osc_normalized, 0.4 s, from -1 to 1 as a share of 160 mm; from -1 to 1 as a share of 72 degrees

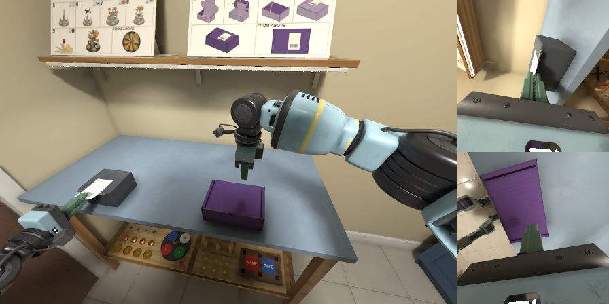R 590 -51 138, 0 0 -100, 98 -19 0, 0. L 549 450 80, 100 -4 -8, -8 2 -100, 3. Base. Camera 233 0 468, 83 0 -56, 0 -100 0

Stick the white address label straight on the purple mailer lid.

[0.000, 0.000, 0.000, 0.000, 0.000, 0.000, 1.00, -0.031, -0.036, 0.031, 0.000, 0.003, 0.000, 1.00, 0.000, 0.000, 0.000]
